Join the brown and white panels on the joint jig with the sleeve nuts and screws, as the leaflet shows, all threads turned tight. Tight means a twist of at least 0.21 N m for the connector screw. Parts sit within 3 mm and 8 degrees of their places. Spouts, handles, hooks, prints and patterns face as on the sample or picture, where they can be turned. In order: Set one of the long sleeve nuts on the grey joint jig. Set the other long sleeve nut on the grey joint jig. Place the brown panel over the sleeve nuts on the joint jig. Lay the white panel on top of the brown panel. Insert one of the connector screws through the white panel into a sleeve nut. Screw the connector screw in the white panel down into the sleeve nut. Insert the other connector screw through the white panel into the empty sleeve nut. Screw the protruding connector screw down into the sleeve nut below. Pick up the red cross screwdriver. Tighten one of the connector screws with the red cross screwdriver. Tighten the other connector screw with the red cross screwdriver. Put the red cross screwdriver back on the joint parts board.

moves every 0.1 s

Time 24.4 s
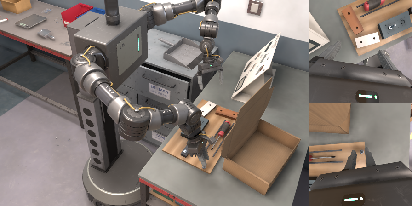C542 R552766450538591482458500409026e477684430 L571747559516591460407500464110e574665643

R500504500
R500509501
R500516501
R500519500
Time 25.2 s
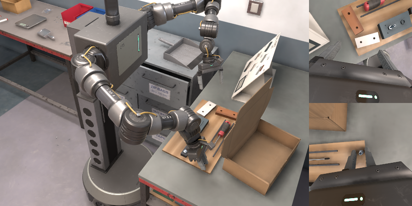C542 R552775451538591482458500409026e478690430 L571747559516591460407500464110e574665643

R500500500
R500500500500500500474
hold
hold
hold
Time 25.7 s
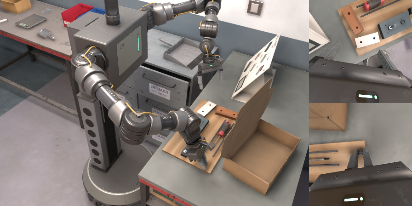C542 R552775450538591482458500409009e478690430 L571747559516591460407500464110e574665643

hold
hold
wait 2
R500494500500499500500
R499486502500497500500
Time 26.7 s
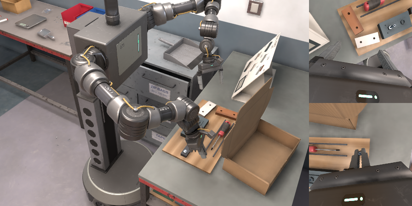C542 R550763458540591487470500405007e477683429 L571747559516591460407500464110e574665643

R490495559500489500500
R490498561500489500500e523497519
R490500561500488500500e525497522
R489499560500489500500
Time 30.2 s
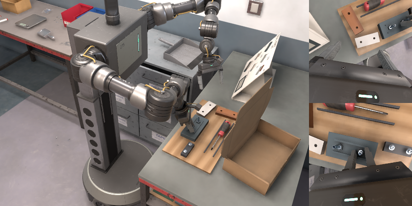C542 R543770503542591494487500401026e500684452 L571747559516591460407500464110e574665643

R501499500 L500500500500500500460
R500494500 L503501497500499500460
R499488499 L506503493500496500460
R496477495500499500500e499472497 L512506486500491500471
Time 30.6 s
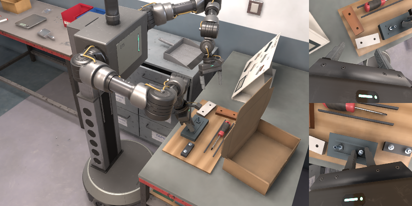C542 R543768503542591494486500401026e500683452 L572747558516590461407500462083e574665642

R491471488500498500500e492462490 L518509480500486500500
R481472476500496500500e479465475 L523511474500483500500
R471478465500494500500 L526513471500481500500
R466483459500493500500 L526513469500480500500
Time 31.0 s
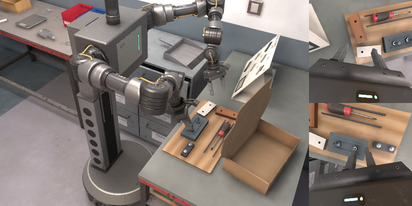C542 R536758495542591496491499400026e493671444 L580751550523591465417500444068e576667630

R465483457501492500500 L526513470500479500500
R465484458500492501500 L524516474500480500500
R466484459500493501500 L521519479500480500500
R468484463500493500500 L515524485500481499500
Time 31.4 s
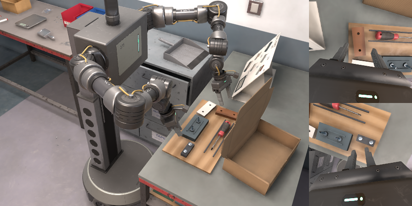C542 R523752479542591500501500400026e472668427 L590757539531591472435499424068e577671614

R472487467500494500500e443494471 L510526491500482499500
R478490475500495500500e456494481 L505526496500485499500
R486494484e473497490 L503521499500488500500
R494497493 L502516501500492500500
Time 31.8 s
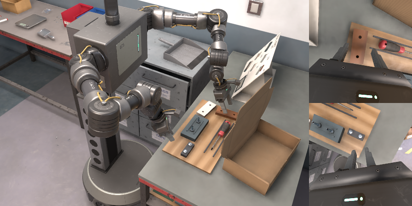C542 R514748469542590503507500400026e454667418 L592767537537591480452500412068e576678605

L501510501500495500500
L500505501
L499502500
hold
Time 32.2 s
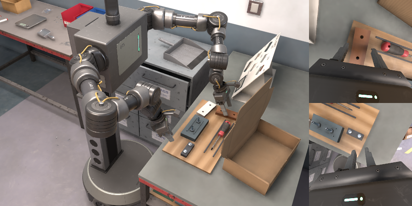C542 R514747469542591503507500400026e453667417 L593770537538591482456500410068e576680604

L500500500
hold
hold
L500503500500499500500
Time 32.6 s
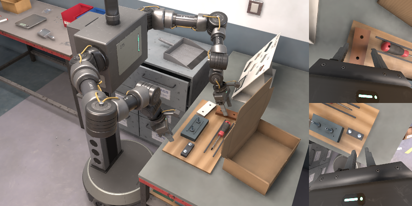C542 R514747469542591503507500400026e453667418 L593770537538591482456500410068e576680604

L500507501
L501513501
L501516501
L501515501e501507499
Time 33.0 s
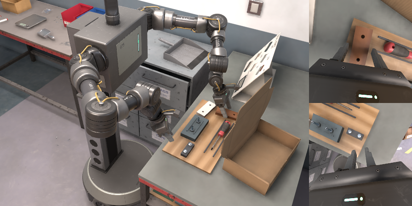C542 R514747469542591503507500400026e453667418 L593775537538591482456500410068e576683603

L500511500
L500505500
R499499500
hold
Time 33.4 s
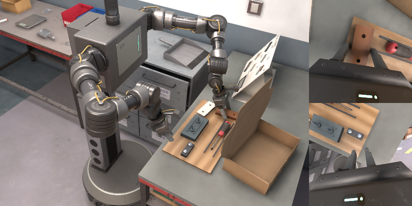C542 R514747469542591503507500400026e453667418 L593776537538591482457500410068e576684603

L500502500500500500470
hold
hold
hold
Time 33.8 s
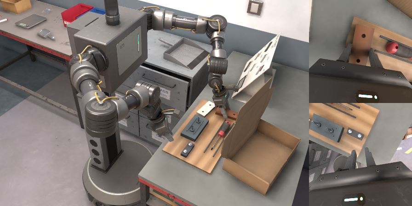C542 R514747469542591503507500400026e453667418 L593776537538591482457500410049e576684603

hold
hold
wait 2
L500498499500502500500
L500493499500505499500
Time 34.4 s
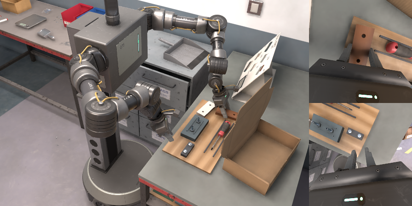C542 R514747469542591503507500400026e453667418 L593776537538591481455500411049e576684603

L500484499500511498500
L500476499501515497500
L499471499501519496500
L499469499501521496500
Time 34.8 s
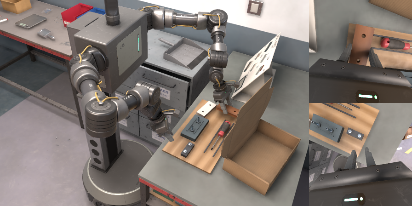C542 R514747469542591503507500400026e453667418 L593768537537589474438503422049e577678607

L497470498501522496500
L495473496501522496500
L488480492501522496500
L482487489501522496500e499488503
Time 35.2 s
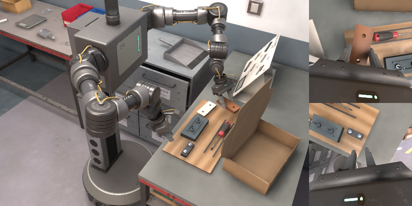C542 R514747469542591503507500400026e453667418 L590758535533588465418508443049e577672614

L475493486501521497500e499492497
L472497485501521497500
L471498484501522496500
L471500484501522496500
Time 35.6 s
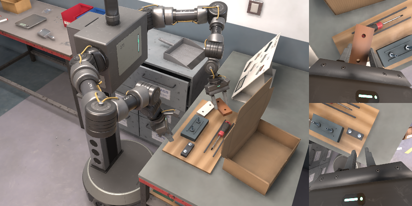C542 R514747469542591503507500400026e453667418 L580757529527587458406513468049e577670612

L471499484501522496500
L470499484501521496500
L470499484501522496500
L470499484501522496500
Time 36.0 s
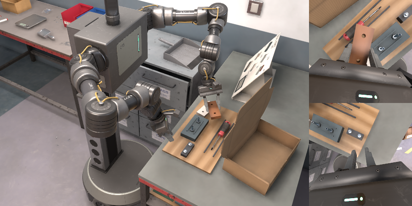C542 R514747469542591503507500400026e453667418 L570757523520586453402518493049e576670608

L471499484501521497500
L471499485501521496500
L470499485501522496500e497497484
L470499485501522496500e496496482
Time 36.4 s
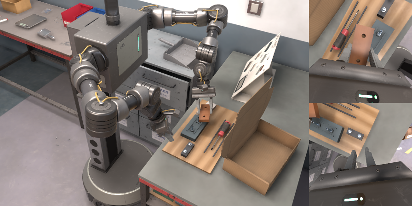C542 R514747469542591503507500400026e453667418 L557756517509586450406524524049e575670603

L471499485501521496500
L472500486501520497500
L476504488501517497500
L482509491501513498500
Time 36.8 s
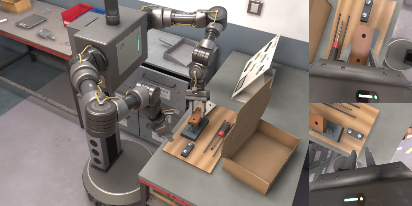C542 R514747469542591503507500400026e453667418 L547757512500587450416527547049e574669596

L490512496500508499500
L496511499
L500508500
L500505500
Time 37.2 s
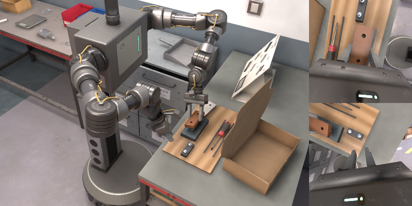C542 R514747469542591503507500400026e453667418 L546761511498587450418528551049e574673594

L500502500
hold
hold
L500500500
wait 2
L500501501
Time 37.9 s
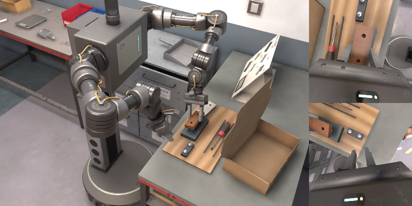C542 R514747469542591503507500400026e453667418 L546762511498587450418528551049e574673594

L501502502501500500500
L502503502
L503502501
L502502500
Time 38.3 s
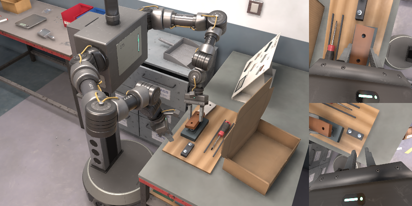C542 R514747469542591503507500400026e453667418 L546763511498587451418527551049e574674594

L502502499
L501503499501500501500
L501502500503500504500
L500502500504500507500
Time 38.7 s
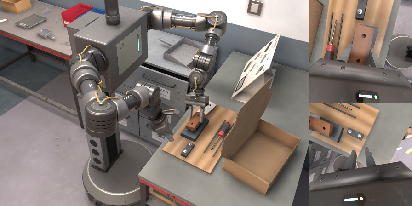C542 R514747469542591503507500400026e453667418 L547764511497588452418526551049e574674594

L500502500505500509500
L500503500506500510500
L501503500507500510500
L501503500507500510500
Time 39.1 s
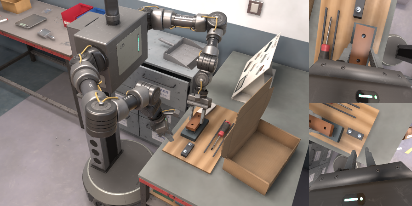C542 R514747469542591503507500400026e453667418 L547765511485590459416510553049e573675593

L500504500506500509500
L500503500504500506500
L500502500
L500500500500500501500
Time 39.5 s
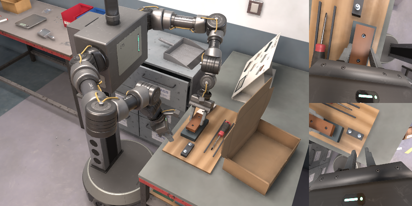C542 R514747469542591503507500400026e453667418 L547766511477591465415500553049e573676591

hold
hold
L500500500
L500501500
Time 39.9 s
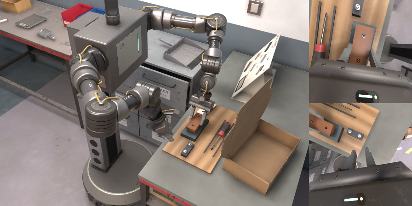C542 R514747469542591503507500400026e453667418 L547766511477591464415500553049e573676591

L500502500
L500503501
L500505501
L500506501
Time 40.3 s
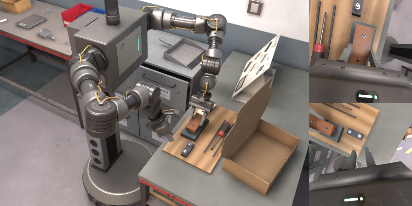C542 R514747469542591503507500400026e453667418 L547767511477590464415500553049e573677591

L500508501
L500500500501500500500
hold
hold
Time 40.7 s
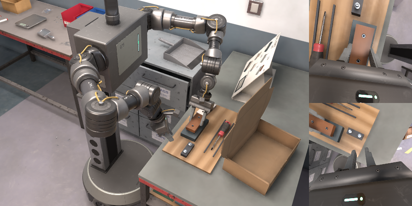C542 R514747469542591503507500400026e453667417 L547767511476590464415499553049e573678592

L500499500
hold
hold
hold
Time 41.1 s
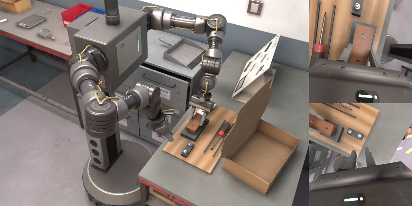C542 R514747469542591503507500400026e453667418 L547767511477590464415499553049e573677591

hold
hold
hold
hold
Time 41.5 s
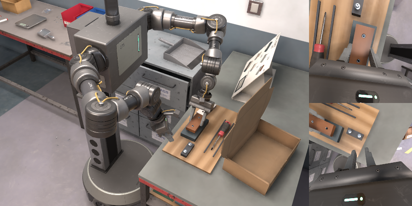C542 R514747469542591503507500400026e453667418 L547767511477590464415499553049e573677591

L500499501
L500499501500501499500
L500499501
L499500501501500499500
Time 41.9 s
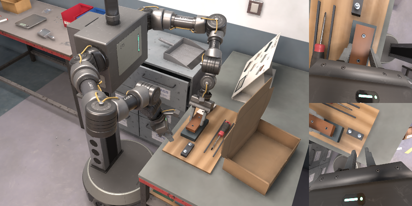C542 R514747469542591503507500400026e453667418 L547767511477591464416500554049e573677591

L499501501
L500504501
L500506501500500500500
L500500500
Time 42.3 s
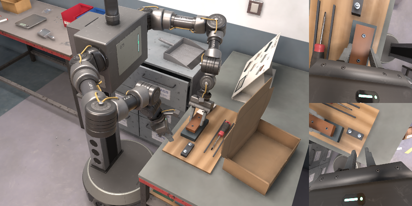C542 R514747469542591503507500400026e453667418 L547767511478591465416500554049e573677591

L500499501
hold
hold
hold
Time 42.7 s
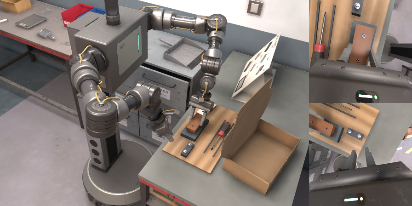C542 R514747469542591503507500400026e453667418 L547767511478591465416500554049e573677591

hold
hold
L500499501500500500500
L499498500499500499500
hold
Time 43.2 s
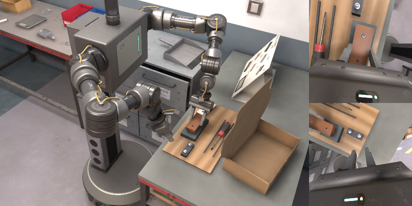C542 R514747469542591503507500400026e453667418 L547767511478591464416501554049e573677591

L499499500
L500501500
L500504500
L500506500
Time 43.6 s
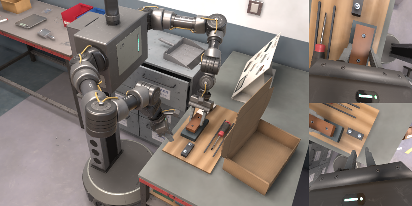C542 R514747469542591503507500400026e453667417 L547767511479591464416501554049e573677591

L500500500
hold
hold
hold
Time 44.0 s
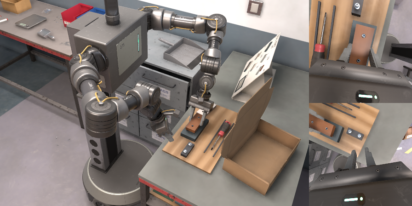C542 R514747469542591503507500400026e453667418 L547767511479591464416501554049e573677591

hold
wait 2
L499499500
L499498500
hold
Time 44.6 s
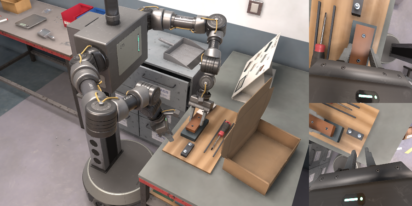C542 R514747469542591503507500400026e453667418 L547767511479591464416502554049e573677591

hold
L500501500
L500504500
L500506500
